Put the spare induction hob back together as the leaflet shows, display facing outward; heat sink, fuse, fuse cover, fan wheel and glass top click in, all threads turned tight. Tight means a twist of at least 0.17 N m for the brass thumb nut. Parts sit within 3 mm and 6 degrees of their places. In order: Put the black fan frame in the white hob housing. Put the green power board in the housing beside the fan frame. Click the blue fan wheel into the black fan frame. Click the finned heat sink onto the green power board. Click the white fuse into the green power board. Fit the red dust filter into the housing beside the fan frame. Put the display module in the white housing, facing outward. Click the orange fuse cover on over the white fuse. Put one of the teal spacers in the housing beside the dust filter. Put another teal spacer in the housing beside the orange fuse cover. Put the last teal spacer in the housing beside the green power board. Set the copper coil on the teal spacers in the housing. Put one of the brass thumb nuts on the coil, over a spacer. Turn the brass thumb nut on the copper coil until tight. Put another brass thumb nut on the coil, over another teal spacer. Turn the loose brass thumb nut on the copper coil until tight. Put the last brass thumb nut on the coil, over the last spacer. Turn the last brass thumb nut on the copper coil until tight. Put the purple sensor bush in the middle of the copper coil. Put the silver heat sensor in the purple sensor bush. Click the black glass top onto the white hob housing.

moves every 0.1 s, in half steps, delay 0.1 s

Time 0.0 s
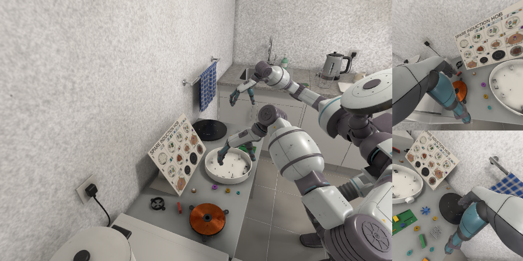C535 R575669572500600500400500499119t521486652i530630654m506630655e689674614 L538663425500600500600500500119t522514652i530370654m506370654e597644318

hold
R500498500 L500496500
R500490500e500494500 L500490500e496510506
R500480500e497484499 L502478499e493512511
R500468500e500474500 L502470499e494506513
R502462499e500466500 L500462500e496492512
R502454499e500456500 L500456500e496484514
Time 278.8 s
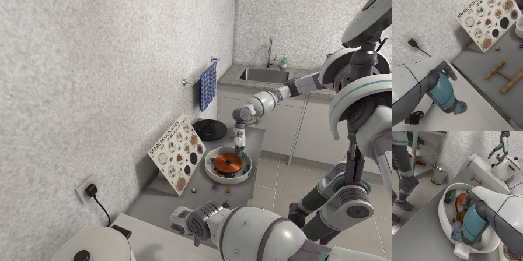C535 R557719497498600500479500402013t524534633i526583635m509554592e657646575 L482689355500600501577500436050t521490653i521394655m508446593e574584265

R501500497501392497500
R501500497503392496500t500501500
R501498497503400496500
R501498497503436496500t500501499
R500498500503474496500
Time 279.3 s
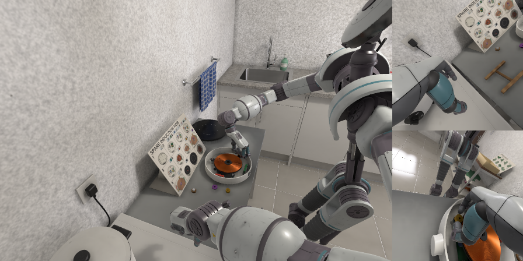C535 R557720496498600498565500424014t524534634i526583635m509554592e632649568 L482689355500600501577500436050t521490653i521394655m508446593e574584265

hold
hold
R500502500500506500500t500501500i500499500
R500502500500512500500t500504500i500496500
R500500500500510500500
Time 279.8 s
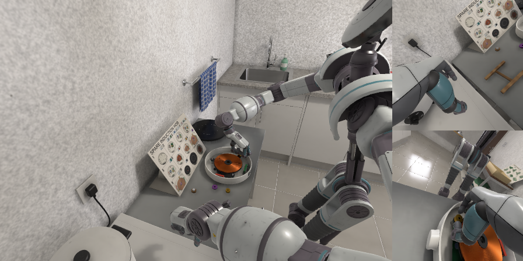C535 R557719496499600499573500431013t524534633i526582635m509554592e629649567 L482689355500600501577500436050t521490653i521394655m508446593e574584265

Rt500499500i500496500
Ri500496501
R502500499500508500500i500499501
R500500500500546500500t500502499i500499499
R498502501500586500500t500504499i500498498m500500497e581496526
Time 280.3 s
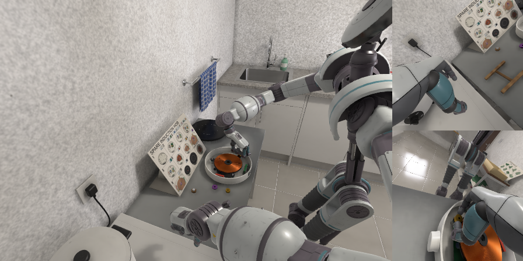C535 R557719496499600499568500427011t524534633i526577636m509554592e631650568 L482689355500600501577500436050t521490653i521394655m508446593e574584265

R498502505498610501500t501506498i501496498m500499496
R501498506496614502500m500500496
R503498505496608502500t501506499i501496499m500500496
R502498504496602502500t501505499i501495498m500500496
R501498502497592504500m500500496e585480517
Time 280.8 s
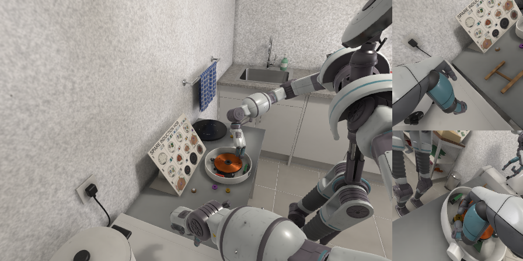C535 R557719497500600500488500401008t524537632i527577635m509554587e654648574 L482689355500600501577501436050t521490653i521394655m508446593e574584265

R501498502497584504500m500500496
R503498501497578504500
R503498501497576504500m500500497
R504500500499576503500
R504500498501576502500t502505498i501494498m500501498
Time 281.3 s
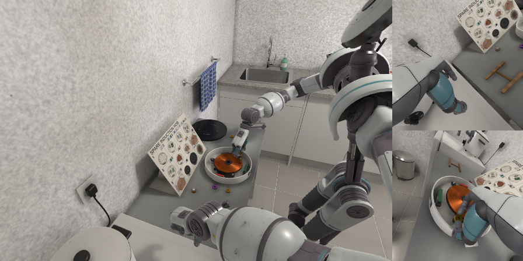C535 R557719498500600499423500436008t523537633i527577635m509554582e671647575 L482689355500600501577501436050t521490653i521394655m508446593e574584265

R504500498501582502500
R502500499501592502500m500502498
R502500499501602502500
R504498498503608501500
R504498498503614501500e489628364
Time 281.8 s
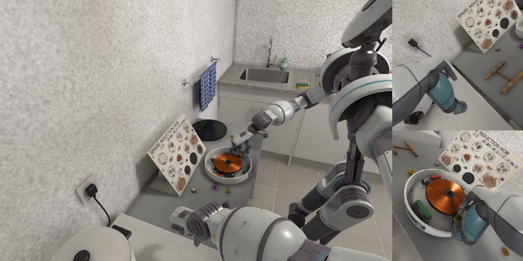C535 R558720499500600498400500507009t524537633i527576635m509556579e682665560 L482689355500600501577501436050t521490653i521394655m508446593e574584265

R502500499504616498500
R502500499504616498500e444616338
R503500496503616496500e429600334
R503500496505600496500
R500500496505558496500
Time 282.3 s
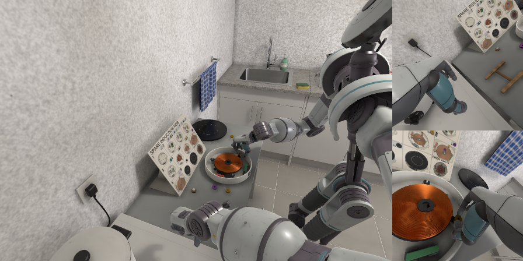C535 R559719498498600497453502588009t525537633i527576635m509556578e674695523 L482689355500600501577501436050t521490653i521394655m508446593e574584265

hold
R500502500504504498500
hold
hold
Rt500503499i500497498
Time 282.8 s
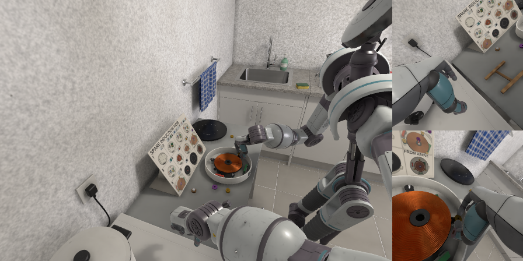C535 R559719498499600499477501597008t524537633i527576635m509556578e668699512 L482689355500600501577500436050t521490653i521394655m508446593e574584265

R500500500t500501500i500499500
Rt500499500i500501500
R500500500
Rt500498500i500501500
Rt500498500i500502500
R500502500500504500500t500496500i500504500e500504487
R500504500500500500500t500498500i499505500m500499503e508506479
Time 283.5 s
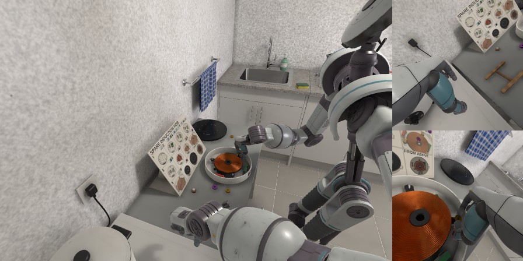C535 R559719498499600499477500597011t524535633i527578635m509556578e668699512 L482689355500600501577500436050t521490653i521394655m508446593e574584265

R498504501500464500500m500498508e531488529
R499502503501422502500m500498509
R500500504501400502500m500499509e567428643
R499498503499394503500t500500501m500500506
R498500501498392501500m500501504
